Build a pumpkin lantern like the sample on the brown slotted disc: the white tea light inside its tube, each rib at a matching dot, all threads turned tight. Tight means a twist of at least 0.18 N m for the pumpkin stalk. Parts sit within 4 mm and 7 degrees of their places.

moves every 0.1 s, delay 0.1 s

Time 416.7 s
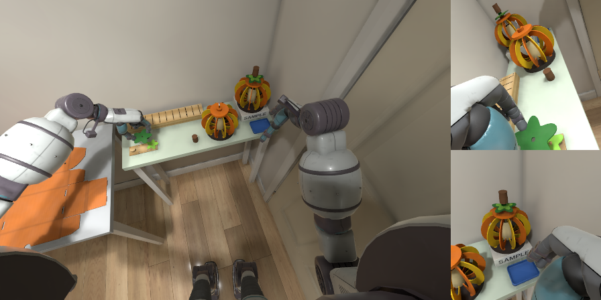C559 R545638356454588510541512590119t521486652i530630654m506630655e583656236 L415666368502600503417503444027t522475653i522410655m508446586e359611247

L560478519500499499500
L560478519
L560479519500499500500
L560478519
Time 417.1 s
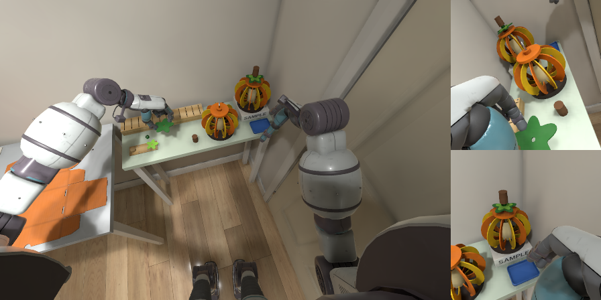C559 R545638356454588510541512590119t521486652i530630654m506630655e583656236 L440656376503600502418504443027t522475653i522410655m508446586e368616261

L560477518501499500500
L559475518501499499500
L559475519
L558477519500499500500
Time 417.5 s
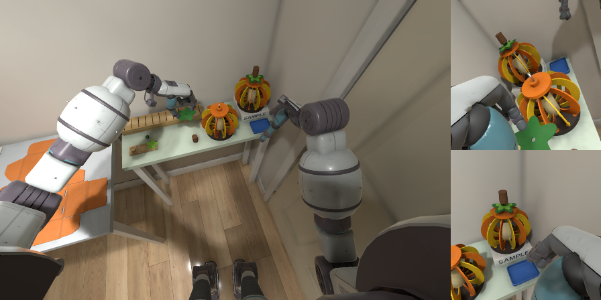C559 R545638356454588510541512590119t521486652i530630654m506630655e583656236 L465647383503600503419504441027t522475653i522410655m508446586e382619276

L556479519
L550484517501499500500
L542490513501499500500
L527501508
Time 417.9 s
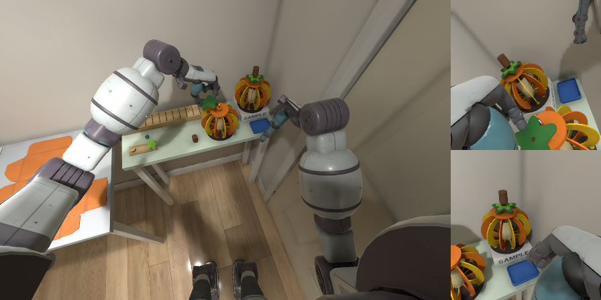C559 R545638356454588510541512590119t521486652i530630654m506630655e583656236 L488638391502600502420503440027t522475653i522410655m508446586e397619292

L514508505
L505509502
L501505500
L500503500
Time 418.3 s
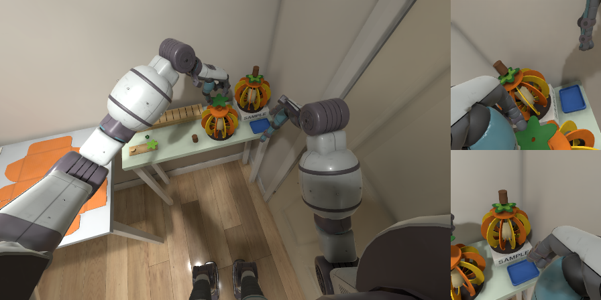C559 R545638356454588510541512590119t521486652i530630654m506630655e583656236 L496640393502600503420503440027t522475653i522410655m508446586e404619295

hold
L500502500
hold
hold
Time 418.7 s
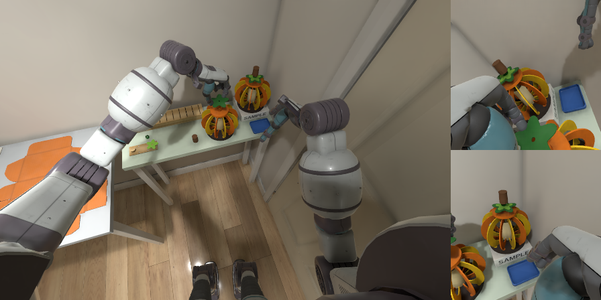C559 R545638356454588510541512590119t521486652i530630654m506630655e583656236 L496641393502600503420504440027t522475653i522410655m508446586e404620295

hold
hold
L500501499
L500502499
L500503499
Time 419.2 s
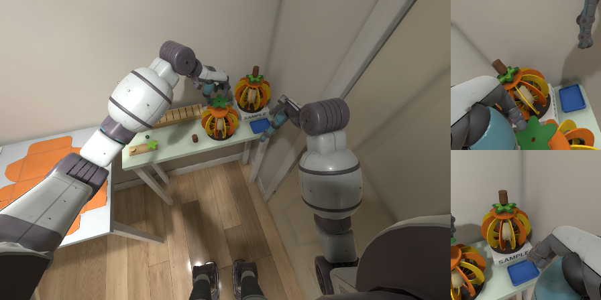C559 R545638356454588510541512590119t521486652i530630654m506630655e583656236 L496641393502600503420504440027t522475653i522410655m508446586e404620294

L500503500
L500503500
L500502500
L500504500
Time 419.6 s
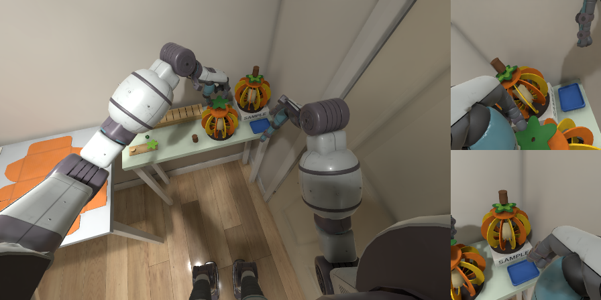C559 R545638356454588510541512590119t521486652i530630654m506630655e583656236 L496642393502600503420504440027t522475653i522410655m508446586e404620294

L500505500
L500506500
L500505500
L500506500
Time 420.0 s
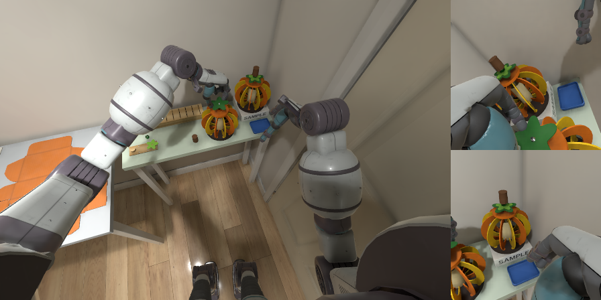C559 R545638356454588510541512590119t521486652i530630654m506630655e583656236 L496644393502600503420504440027t522475653i522410655m508446586e404621293

L500506500
L500506500
L500506500
L500506500
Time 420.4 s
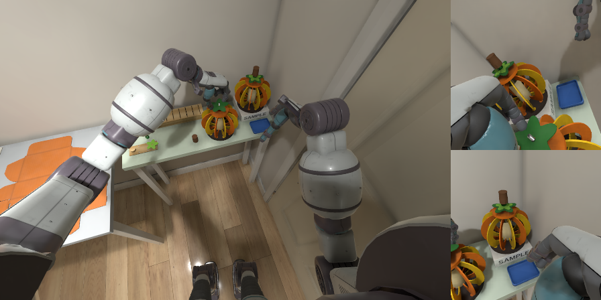C559 R545638356454588510541512590119t521486652i530630654m506630655e583656236 L496647393502600503420504440027t522475653i522410655m508446586e404622293

L500506500
L500506500
hold
hold
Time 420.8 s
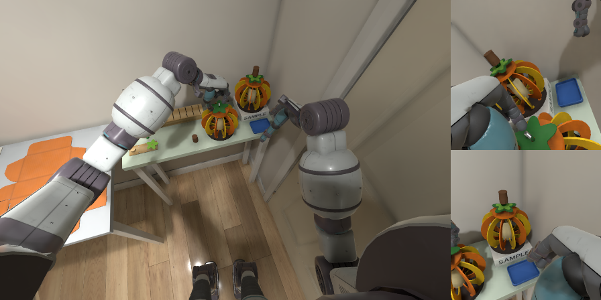C559 R545638356454588510541512590119t521486652i530630654m506630655e583656236 L496649393502600503420504440027t522475653i522410655m508446586e404623292

hold
Lt501498500i500503500
Lt500499500i500501500
Lt500501500i500499500
hold
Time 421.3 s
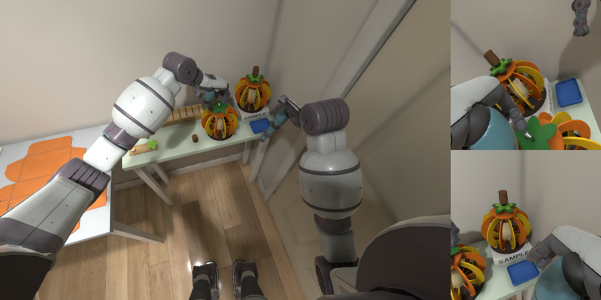C559 R545638356454588510541512590119t521486652i530630654m506630655e583656236 L496649393502600503420504440027t522475653i522409655m508446586e404623292

Lt500501500i500499500
Lt500501500i500499500
Lt500504500i500496500
Lt500504500i500496500
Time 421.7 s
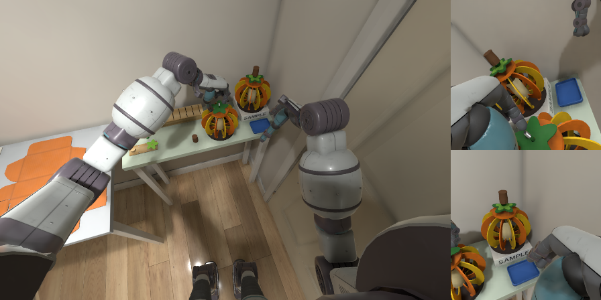C559 R545638356454588510541512590119t521486652i530630654m506630655e583656236 L496649393502600503420504440029t522476653i522408655m508446586e404623292

Lt500504500i500496500m500500503
Lm500500505
Lm500500506
Li499499500
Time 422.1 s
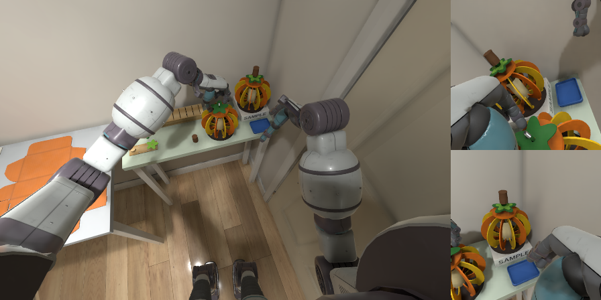C559 R545638356454588510541512590119t521486652i530630654m506630655e583656236 L496649393502600503420504440035t522481653i522404655m508446588e404623292

hold
L501499500m500500501
L501494500m500500501
L500482500
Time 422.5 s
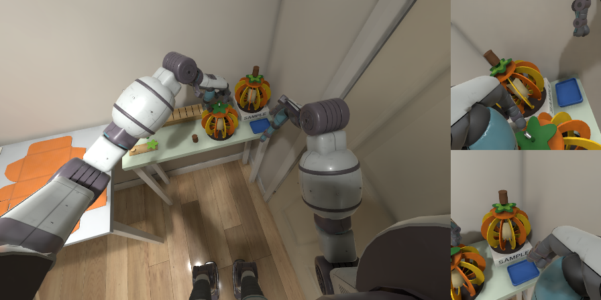C559 R545638356454588510541512590119t521486652i530630654m506630655e583656236 L496649393502600503420504440036t522481653i521403655m508446592e404623292

L499471500
L497468499
L490475497t499498500i500503500
L474491492t499495500i500505500
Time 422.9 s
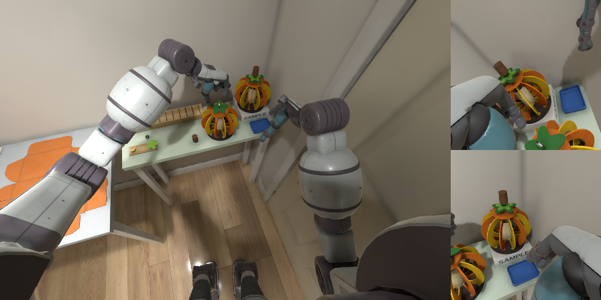C559 R545638356454588510541512590119t521486652i530630654m506630655e583656236 L495638393502600503420504440036t522481653i521403655m508446593e403620295

L459507487
L448521483499501499500t500496500i501505500
L444527481t500497500
L443530481500502500500t500499500
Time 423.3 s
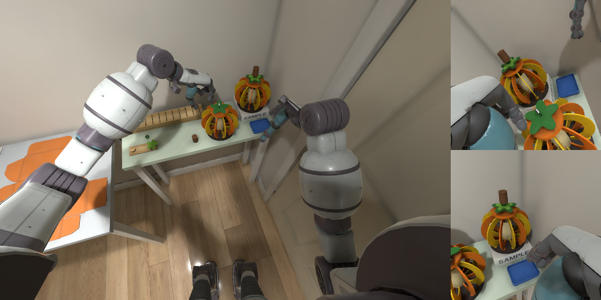C559 R546638356454588510541512590119t521486652i530630654m506630655e583656236 L478642387503600503420504441029t521476653i522408655m508446593e392619287

L444530481t501501500
L444530481500501500500t501498500
L443530480499501500500i500503500m500500499
L442530481499502500500t500501500i500501500m500500501
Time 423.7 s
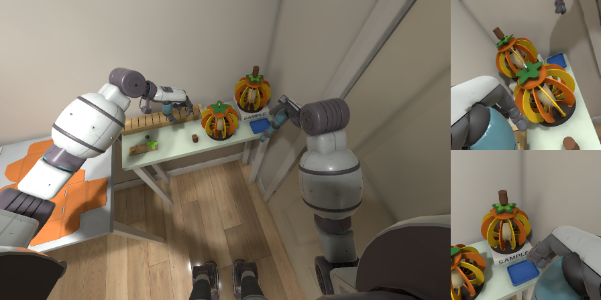C559 R545638356454588510541512590119t521486652i530630654m506630655e583656236 L454654379503600503419504442027t522475653i522409655m508446593e377619270

L443529481t500501500
L444530482500501500500t500499500m500500501
L447530482500501500500
L453528485500501500500
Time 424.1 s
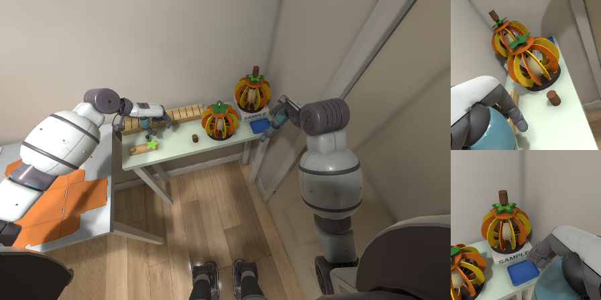C559 R546638356454588510541512590119t521486652i530630654m506630655e583656236 L430667372503600503417504444026t522475653i522410655m509446593e366616255

L464525489
L478521494
L491517497
L498509499
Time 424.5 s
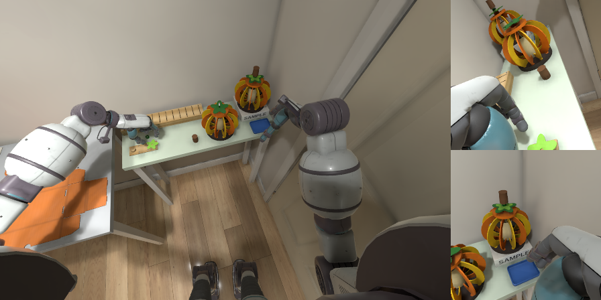C559 R546638356454588510541512590119t521486652i530630654m506630655e583656236 L417677368504600503417505444025t522474653i522410655m509446593e361614247

hold
L500500500
hold
L500502500
L500506500500501500500
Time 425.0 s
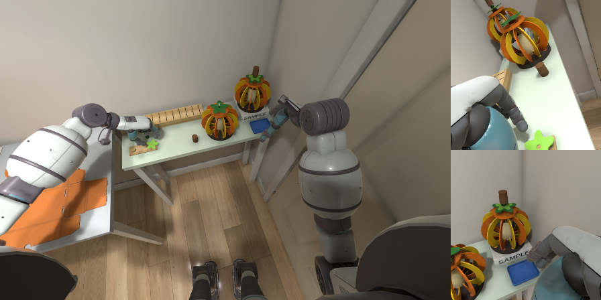C559 R545638356454588510541512590119t521486652i530630654m506630655e583656236 L417678367503600503417504444025t522474653i522410655m509446593e362615247

L499511499
L499513499
L500511500
L500508500
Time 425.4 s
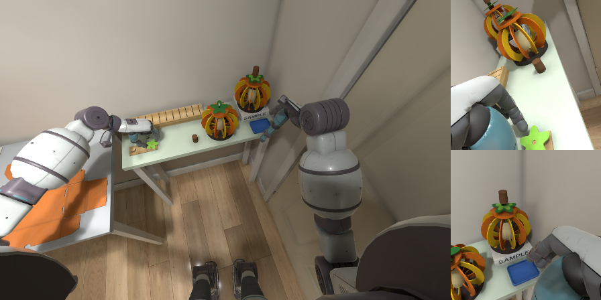C559 R545638356454588510541512590119t521486652i530630654m506630655e583656236 L416682367503600503416504445025t522474653i522410655m509446593e363616246

L500505500
hold
Li500501500
Lt499497500i500504500
Lt499496500i500505500
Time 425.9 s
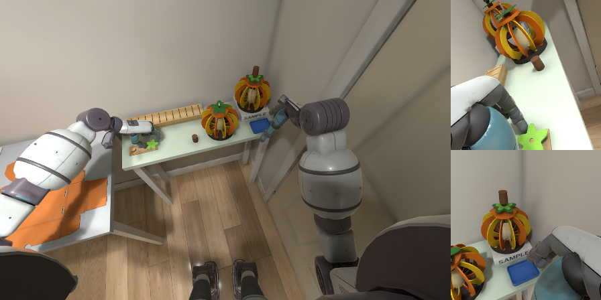C559 R545638356454588510541512590119t521486652i530630654m506630655e583656236 L416684367503600503416504445025t522474653i522410655m509446593e363617247

Lt500496500i500505500
Lt500496500i500505500
Lt500496500i500505500
Lt500496500i501505500
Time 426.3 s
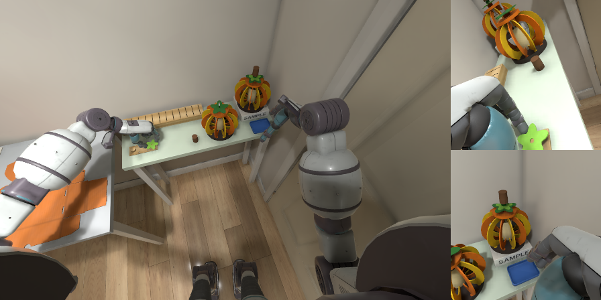C559 R545638356454588510541512590119t521486652i530630654m506630655e583656236 L416684367503600503416504445019t521470653i523416655m509446593e363617247

Lt500499500i500502500
Lt500497499i500503499m500500497
L500499501m500501496
L500496500t501495499i501505499
L500489500m500500496
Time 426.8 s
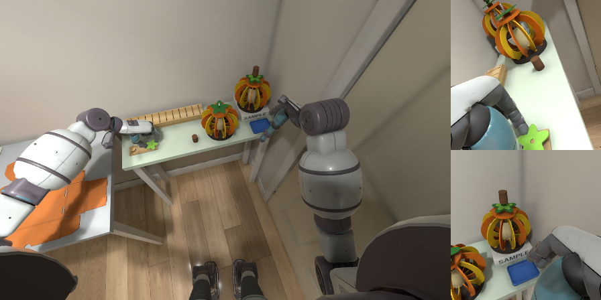C559 R545638356454588510541512590119t521486652i530630654m506630655e583656236 L417684367503600503416504445017t521470653i523418655m509446591e363617247

L500483500
L500483500
L501488500m500500498
L500494500
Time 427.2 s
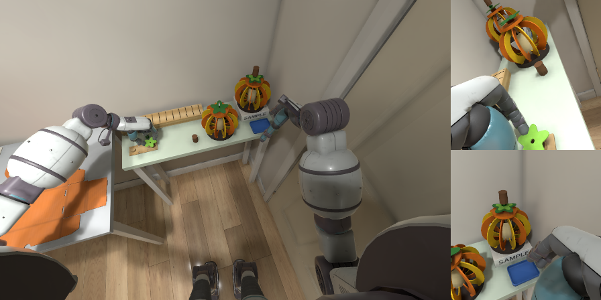C559 R545638356454588510541512590119t521486652i530630654m506630655e583656236 L417678367503600503417504445017t522469653i523418655m509446587e362615247

hold
hold
L508491503
L518481506
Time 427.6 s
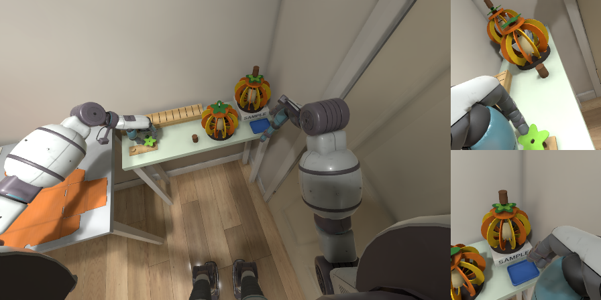C559 R545638356454588510541512590119t521486652i530630654m506630655e583656236 L417677367503600503416504445017t522469653i523418655m509446586e361614247

L532473511500499500500
L544473515
L552471518500498500500
L553471519
